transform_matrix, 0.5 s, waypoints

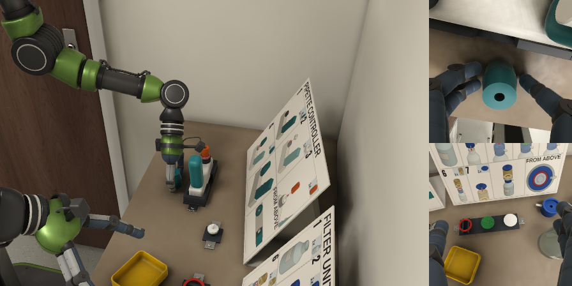R 557 -221 245, 76 0 -65, 0 -100 0, 126, tips 0 -75 146, 12 74 147, -12 74 147. L 488 235 20, 0 0 -100, 17 -99 0, 46, tips 0 32 146, 12 -31 147, -12 -31 146. Base. Camera 809 -611 828, -19 77 -60, 97 25 1
right matrix: 0.648 0.000 0.762 0.557 -0.001 -1.000 0.001 -0.221 0.762 -0.001 -0.648 0.245; gripper: 0.126; thumb: 0.000 -0.075 0.146; index: 0.012 0.074 0.147; middle: -0.012 0.074 0.147
left matrix: 0.986 0.166 0.002 0.488 0.166 -0.986 0.001 0.235 0.002 0.000 -1.000 0.020; gripper: 0.046; thumb: 0.000 0.032 0.146; index: 0.012 -0.031 0.147; middle: -0.012 -0.031 0.146
base: 0.000 0.000 0.000

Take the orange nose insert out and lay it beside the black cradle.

right matrix: 0.647 0.000 0.762 0.557 -0.001 -1.000 0.001 -0.221 0.762 -0.001 -0.647 0.245
left matrix: 0.988 0.154 0.030 0.488 0.153 -0.988 0.012 0.235 0.032 -0.007 -0.999 0.060; gripper: 0.036; thumb: 0.000 0.027 0.146; index: 0.012 -0.026 0.147; middle: -0.012 -0.026 0.146
